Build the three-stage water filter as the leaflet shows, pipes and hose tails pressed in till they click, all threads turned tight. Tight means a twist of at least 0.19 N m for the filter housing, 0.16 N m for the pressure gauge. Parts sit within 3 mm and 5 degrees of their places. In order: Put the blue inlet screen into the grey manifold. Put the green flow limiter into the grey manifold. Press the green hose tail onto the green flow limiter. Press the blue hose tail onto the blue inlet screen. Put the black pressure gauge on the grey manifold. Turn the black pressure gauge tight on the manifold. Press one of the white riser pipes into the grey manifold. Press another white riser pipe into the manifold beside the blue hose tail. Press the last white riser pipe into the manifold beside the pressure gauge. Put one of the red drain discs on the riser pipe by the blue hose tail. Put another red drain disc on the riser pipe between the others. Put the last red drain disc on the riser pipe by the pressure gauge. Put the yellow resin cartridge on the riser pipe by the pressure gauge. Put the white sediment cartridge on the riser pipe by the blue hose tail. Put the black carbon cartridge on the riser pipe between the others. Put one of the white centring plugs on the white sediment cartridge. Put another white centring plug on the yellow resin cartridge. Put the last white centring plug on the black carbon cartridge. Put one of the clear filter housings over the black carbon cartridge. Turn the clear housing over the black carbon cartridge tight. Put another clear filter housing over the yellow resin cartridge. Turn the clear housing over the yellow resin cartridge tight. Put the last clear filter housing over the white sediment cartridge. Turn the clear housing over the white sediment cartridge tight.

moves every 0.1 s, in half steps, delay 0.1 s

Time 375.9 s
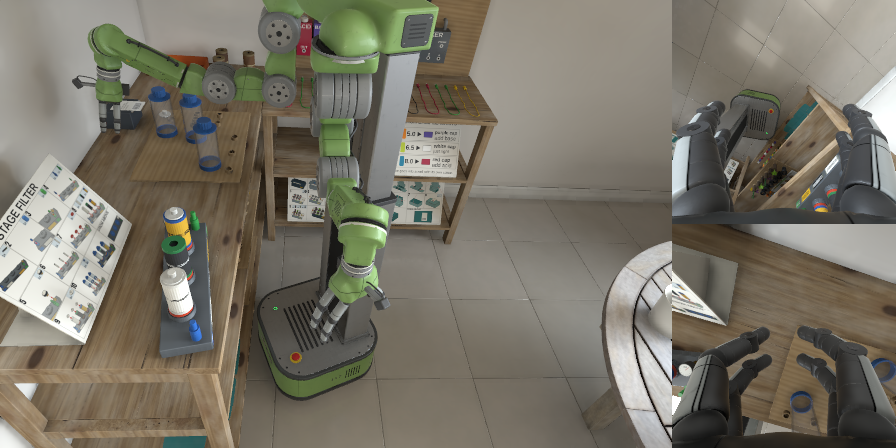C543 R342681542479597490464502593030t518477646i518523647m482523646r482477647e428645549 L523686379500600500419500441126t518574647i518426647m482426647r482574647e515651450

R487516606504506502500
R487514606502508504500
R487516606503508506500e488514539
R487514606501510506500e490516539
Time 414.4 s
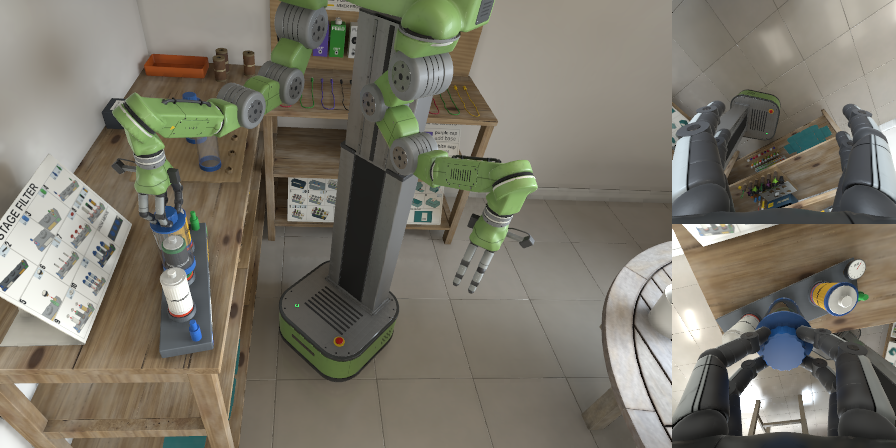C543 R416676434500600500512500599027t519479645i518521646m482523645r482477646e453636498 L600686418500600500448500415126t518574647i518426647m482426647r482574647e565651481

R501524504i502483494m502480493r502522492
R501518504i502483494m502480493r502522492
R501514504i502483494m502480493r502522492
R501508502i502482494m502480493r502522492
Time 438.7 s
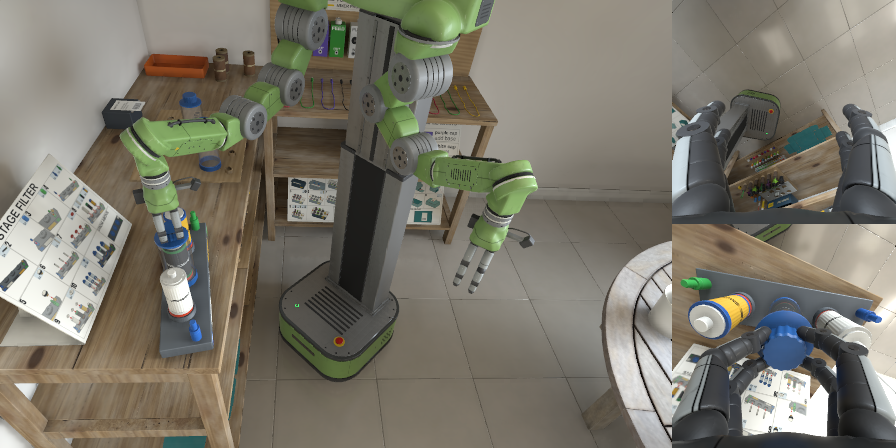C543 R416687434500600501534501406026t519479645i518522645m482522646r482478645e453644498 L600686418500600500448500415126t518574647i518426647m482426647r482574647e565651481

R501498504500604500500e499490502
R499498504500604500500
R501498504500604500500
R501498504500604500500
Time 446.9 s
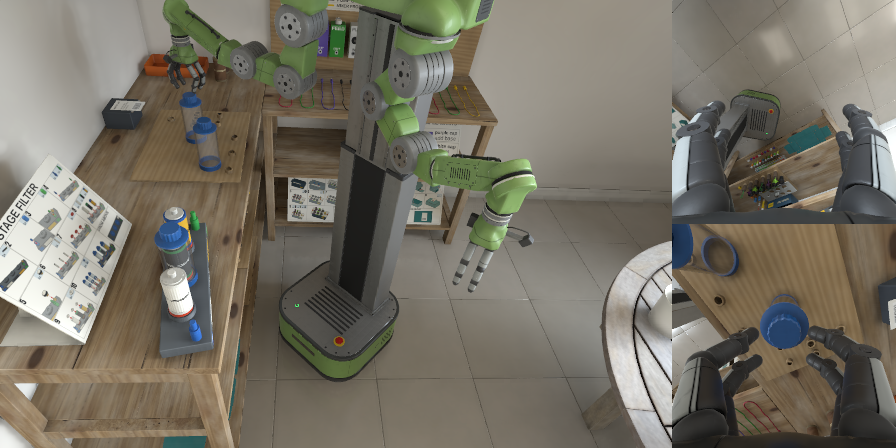C543 R381684618500600500407500538054t518465646i518535646m482535646r482465646e446641580 L600686419500600500448500415126t518574647i518426647m482426647r482574647e565651481

R504498495
hold
hold
R500508500
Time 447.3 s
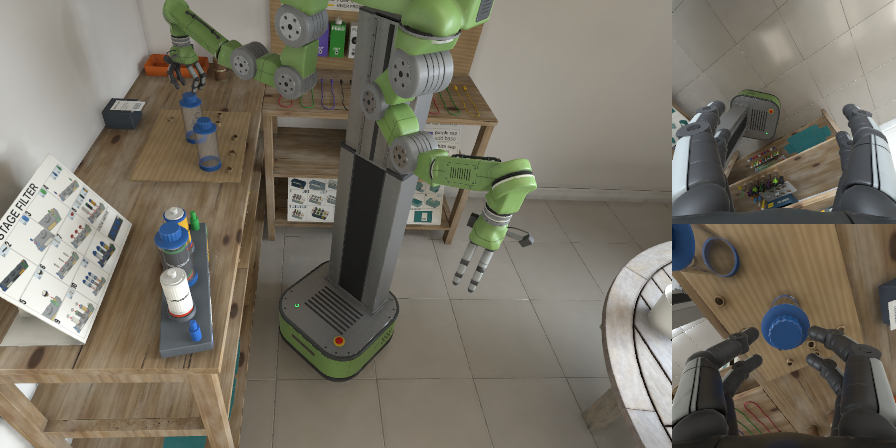C543 R382684617500600500407500538054t518465646i518535646m482535646r482465646e446641580 L600686419500600500448500415126t518574647i518426647m482426647r482574647e565651481

R501516498
R501526498
R501534498
R501532498
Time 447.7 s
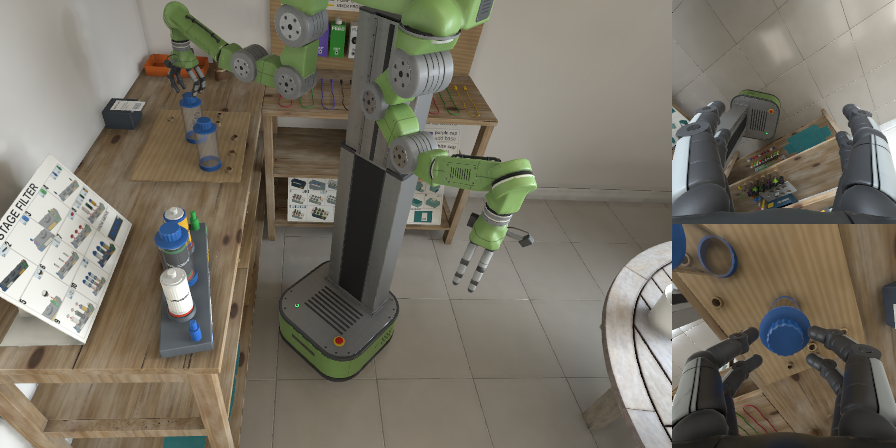C543 R381689617500600499407500538054t518465646i518535646m482535646r482465646e446643580 L600686419500600500448500415126t518574647i518426647m482426647r482574647e565651481

R501524498t500502500i500498500m500498500r500502500
R502516501t500504500i500495500m500494500r500506500
R502510501t500502500i500499500m500498500r500502500
Rt500505499i500493499m500492499r500508499
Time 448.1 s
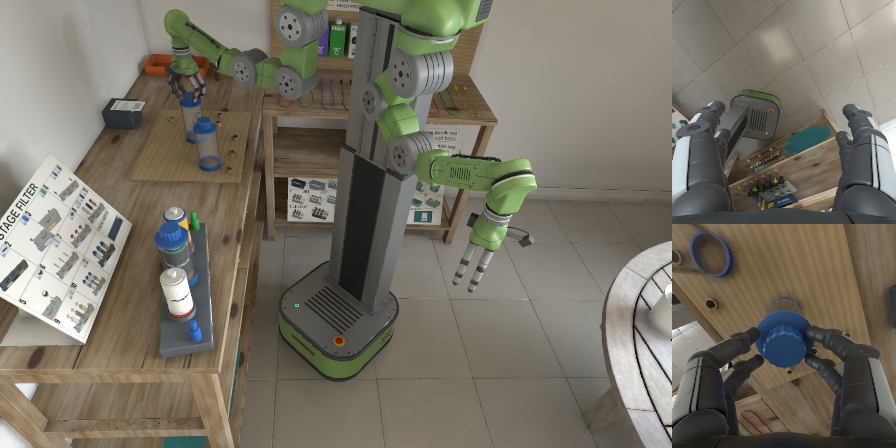C543 R381694617500600500407500538049t518467646i518532646m482532646r482468646e446646580 L600686419500600500448500415126t518574647i518426647m482426647r482574647e565651481

Rt500499500i500501500m500502500r500499500
Ri500502501
Rt500504501i500497501m500496501r500503501
Rt500511500i500490500m500490500r500510500
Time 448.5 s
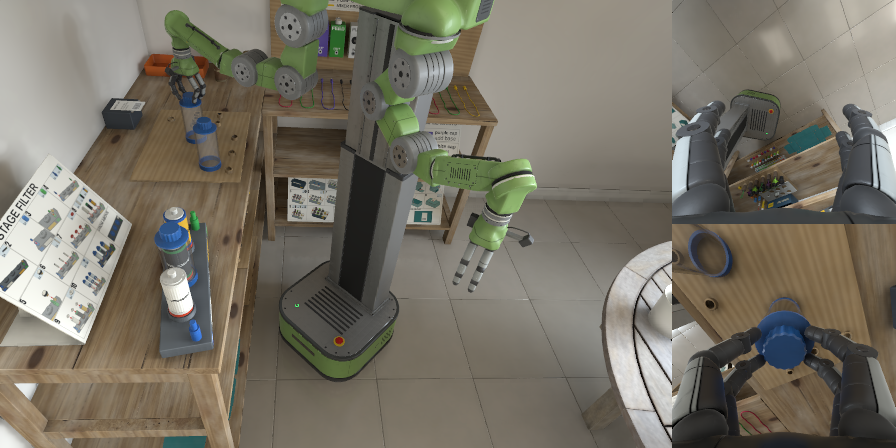C543 R381694617500600500407500538049t518468646i518532646m482532646r482469646e446646580 L600686419500600500448500415126t518574647i518426647m482426647r482574647e565651481

Rt500508500i500492500m500492500r500507500
Rt500504499i500492499m500493499r500507499
Rt500507497i500487496m500486495r500514496
Rt500512496i500482494m500480493r500520493
Rt500509497i500487496m500485495r500515495
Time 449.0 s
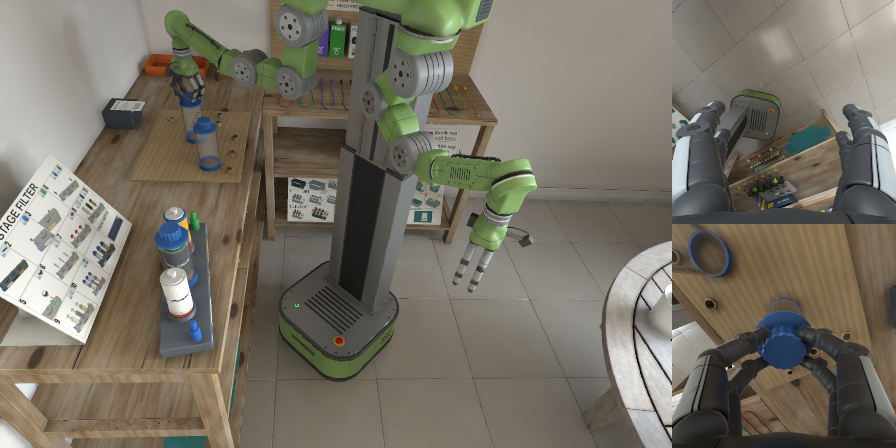C543 R381694617500600500407500538029t518477646i518522646m482523646r482476646e446646580 L600686419500600500448500415126t518574647i518426647m482426647r482574647e565651481

Rm500486496r500515495
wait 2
R503486497500496500500
R502472488500490500500
R493458462502472501500
R486448435502454501500i500486495m500485495r500516494
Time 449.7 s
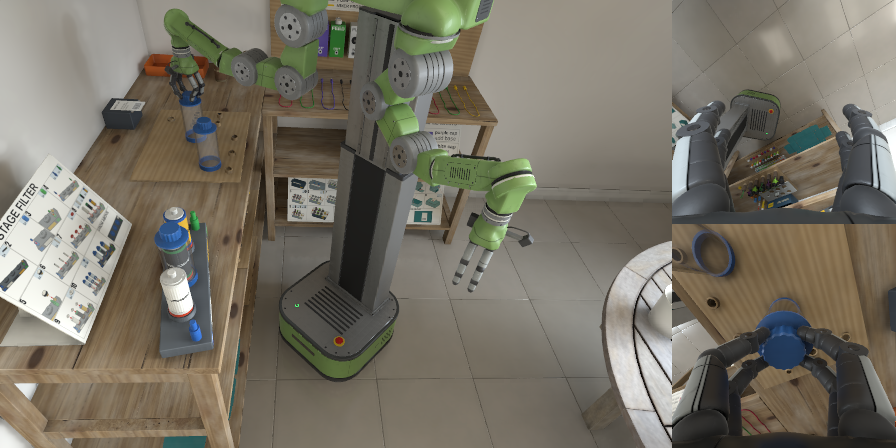C543 R381691615500600500405500532029t518478646i518522646m482523646r482477646e446644578 L600686419500600500448500415126t518574647i518426647m482426647r482574647e565651481

R484448414501442498500t500510497i500484495m500483494r500518494
R483452403501436498500t500512496i500482493m500480493r500520492
R482456401499436498500i500481493m500479492r500521492
R481456398498438499500
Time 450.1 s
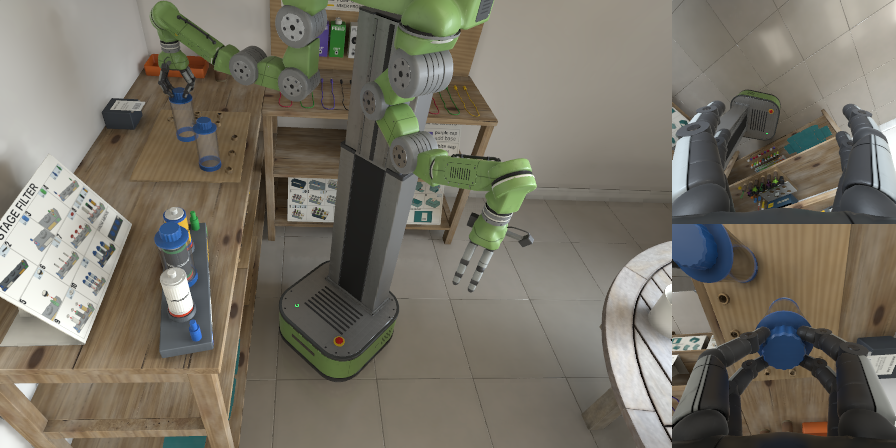C543 R377681599500600501400500494028t519478646i518522646m482523646r482477646e446641572 L600686419500600500448500415126t518574647i518426647m482426647r482574647e565651481

R483458399498442499500
R485462399498446499500
R487462398500450500500
R488464396500450500500
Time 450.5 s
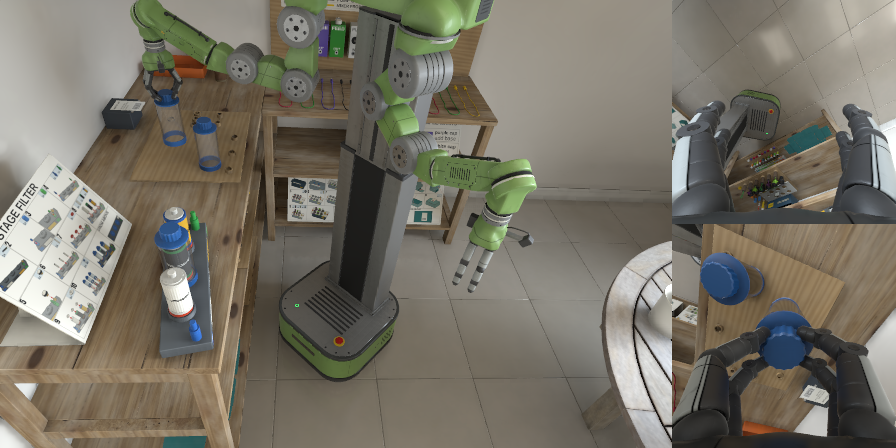C543 R373672574500600501415501448028t519478646i518522646m482523646r482477646e445635561 L600686419500600500448500415126t518574647i518426647m482426647r482574647e565651481

R489466397498452499500
R494468396498454499500
R496472394498454499500
R500472396500456500500
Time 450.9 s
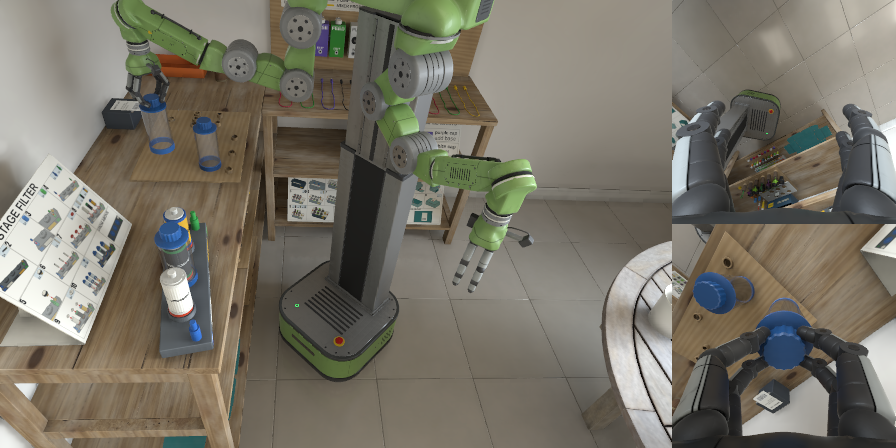C543 R371665551500600502439501421028t519478646i518522646m482523646r482477646e442629553 L600686418500600500448500415126t518574647i518426647m482426647r482574647e565651481

R505476395498456499500
R507478394498458499500
R513482395498458499500
R517482394498458501500
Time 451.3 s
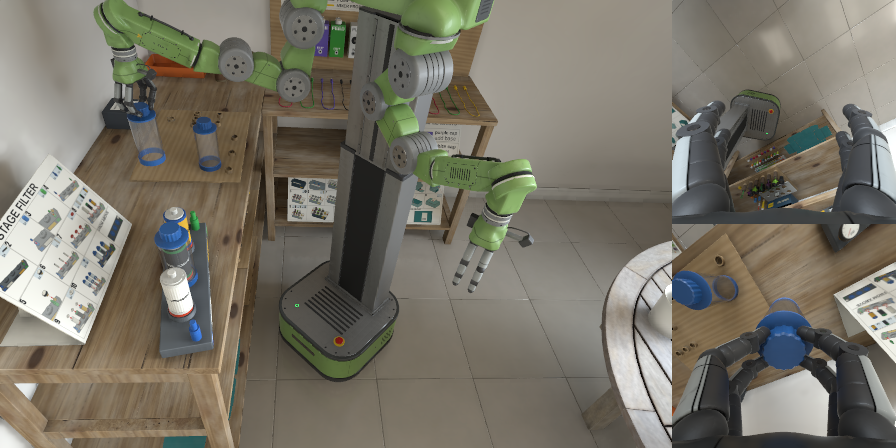C543 R371661527500600502468502405028t519478646i518522646m482523646r482477646e441625543 L600686418500600500448500415126t518574647i518426647m482426647r482574647e565651481

R523486396498460501500
R531488399498460499500
R537488398498460499500
R541490400498462499500
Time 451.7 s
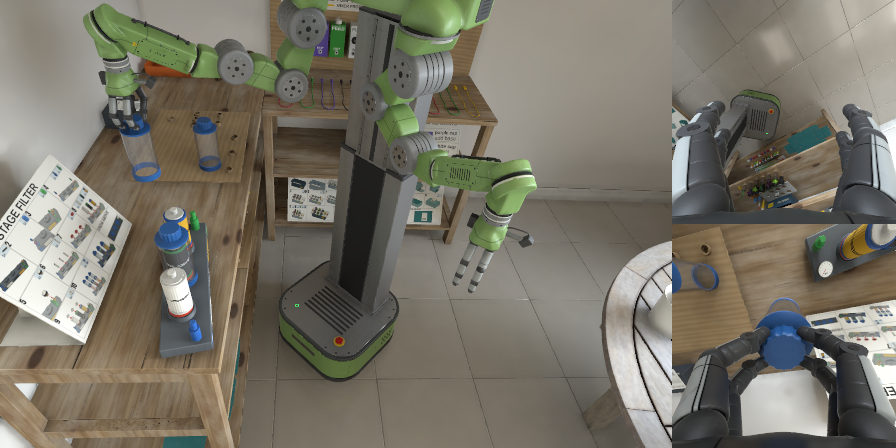C543 R377659504500600501499501400028t519478646i518522646m482522646r482477646e442623533 L600686418500600500448500415126t518574647i518426647m482426647r482574647e565651481

R542492408498466499500
R542494417498468499500
R537494432498474499500
R530496449498480499500
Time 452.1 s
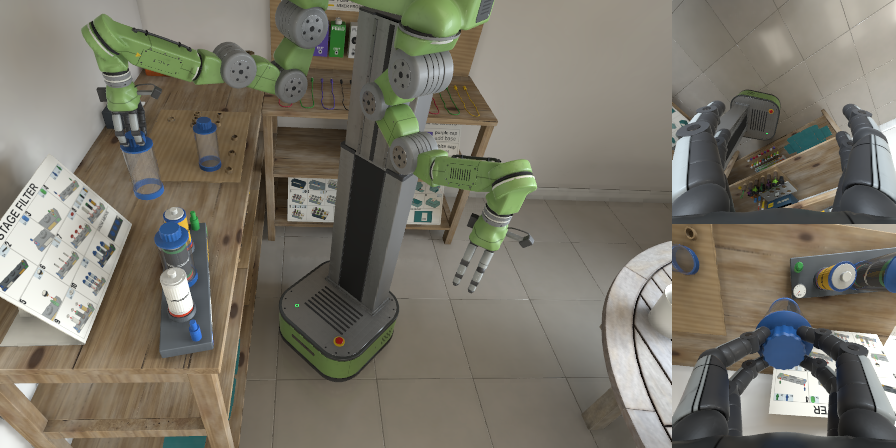C543 R385658486500600501522501402028t519478646i518522646m482522646r482477646e444622527 L600686418500600500448500415126t518574647i518426647m482426647r482574647e565651481

R521496467498486499500
R512496483500492500500
R506496494
hold
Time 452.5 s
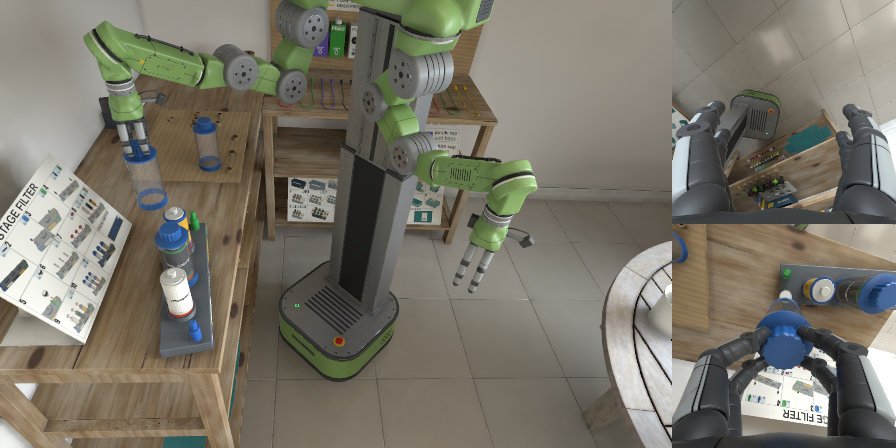C543 R390657477500600501533501406028t519478646i518522646m482522646r482477646e445622522 L600686418500600500448500415126t518574647i518426647m482426647r482574647e565651481

R501498502498500501500
hold
hold
Ri501481493m501480493r501521492
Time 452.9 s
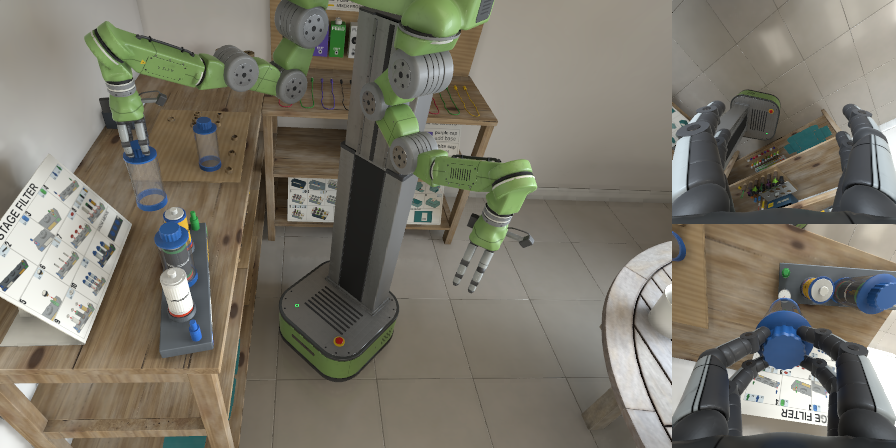C543 R390657477500600500533500406028t519478646i518522646m482522646r482477646e446622523 L600686418500600500448500415126t518574647i518426647m482426647r482574647e565651481

hold
R501498504
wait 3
B500502498
B501508491
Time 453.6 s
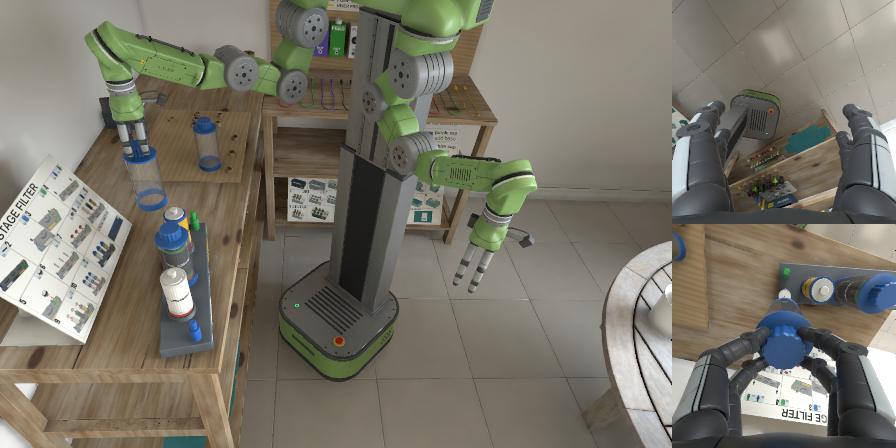C543 R389658477500600500533500406028t519478646i518522646m482523646r482477646e446622523 L600686418500600500448500415126t518574647i518426647m482426647r482574647e565651481

R503496503 B502518481
B504527471
B505535462
B506543454
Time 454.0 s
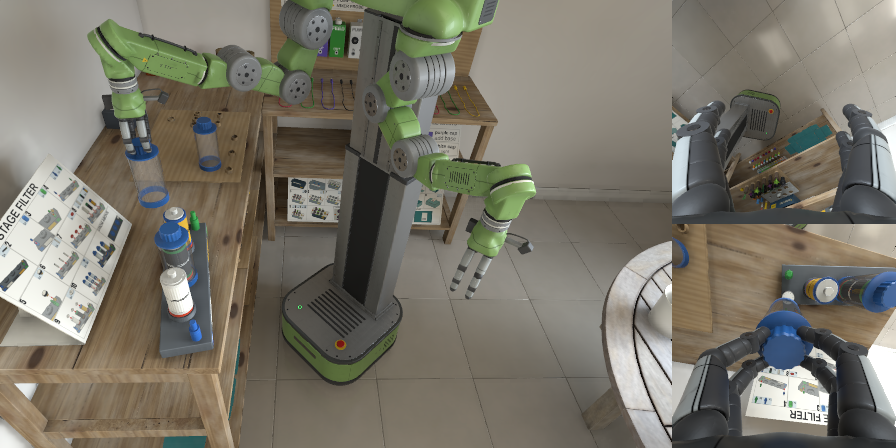C543 R390658481500600500528500404028t519478646i518522646m482523646r482477646e450622522 L597685411500600500444500417126t518574647i518426647m482426647r482574647e566651474

B507549448
B509554443
B510557439
B510558437
